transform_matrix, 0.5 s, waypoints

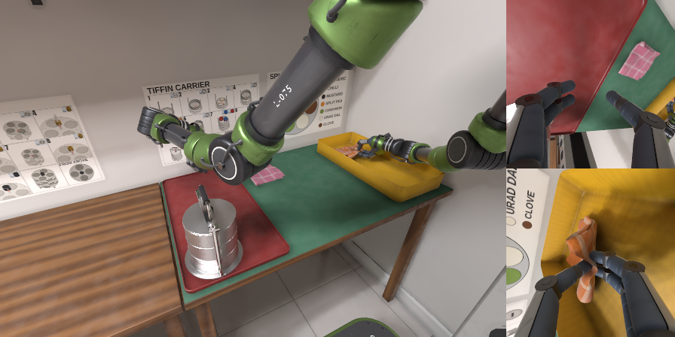R 637 -406 50, 81 0 -59, -52 -48 -71, 0, tips 0 -5 143, 12 7 145, -12 7 145. L 629 331 173, 1 -37 -93, 34 -87 35, 45, tips 0 32 146, 12 -30 147, -12 -30 147. Base. Camera -114 466 570, 80 -33 -50, -40 -92 -4
right matrix: 0.279 -0.518 0.808 0.637 -0.880 -0.475 -0.001 -0.406 0.385 -0.711 -0.589 0.050; gripper: 0.000; thumb: 0.000 -0.005 0.143; index: 0.012 0.007 0.145; middle: -0.012 0.007 0.145
left matrix: 0.939 0.344 0.008 0.629 0.322 -0.871 -0.372 0.331 -0.121 0.352 -0.928 0.173; gripper: 0.045; thumb: 0.000 0.032 0.146; index: 0.012 -0.030 0.147; middle: -0.012 -0.030 0.147
base: 0.000 0.000 0.000

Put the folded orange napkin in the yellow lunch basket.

right matrix: 0.279 -0.518 0.809 0.637 -0.880 -0.475 -0.001 -0.406 0.384 -0.711 -0.588 0.052; gripper: 0.024; thumb: 0.000 -0.020 0.146; index: 0.012 0.019 0.147; middle: -0.012 0.019 0.147
left matrix: 0.939 0.344 0.008 0.630 0.322 -0.871 -0.372 0.331 -0.121 0.352 -0.928 0.173; middle: -0.012 -0.031 0.147
